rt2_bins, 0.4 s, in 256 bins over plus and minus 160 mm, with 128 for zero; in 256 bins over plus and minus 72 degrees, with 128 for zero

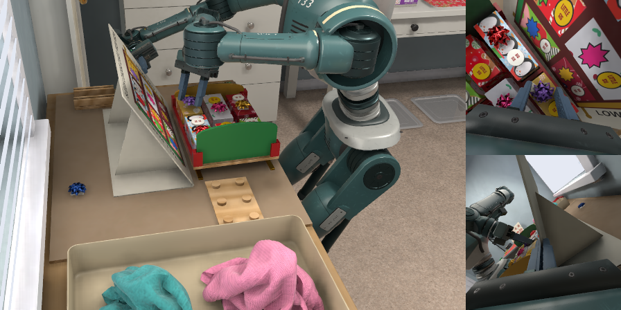R 512 -196 133, -15 99 -1, 86 13 -50, 3. L 381 -41 120, 22 27 -94, 76 -65 -1, 46. Base. Camera 433 1240 817, -11 -82 -56, -99 11 4

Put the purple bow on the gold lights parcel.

0 128 128 128 128 128 128 255 128 128 118 128 128 129 169 128 128 128
